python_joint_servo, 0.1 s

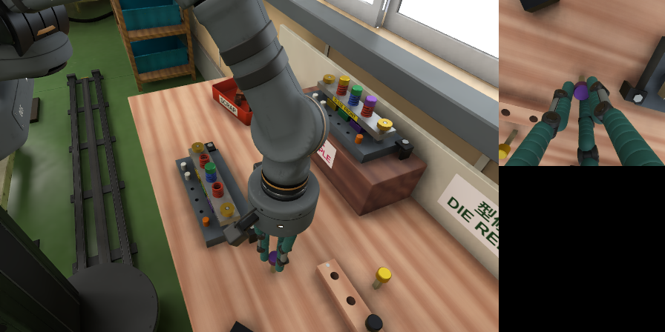R joints 6 42 59 89 -9 36 -117, 497 -326 62, 0 0 -100, -86 51 -1, 23. Torso joints 865. Base. Camera 336 -571 580, 28 65 -70, 92 -39 1
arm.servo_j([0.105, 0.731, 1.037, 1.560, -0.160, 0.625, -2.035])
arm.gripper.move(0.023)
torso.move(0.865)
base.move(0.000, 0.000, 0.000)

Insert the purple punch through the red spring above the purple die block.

arm.servo_j([0.065, 0.763, 0.942, 1.640, -0.166, 0.642, -1.988])
arm.gripper.move(0.014)
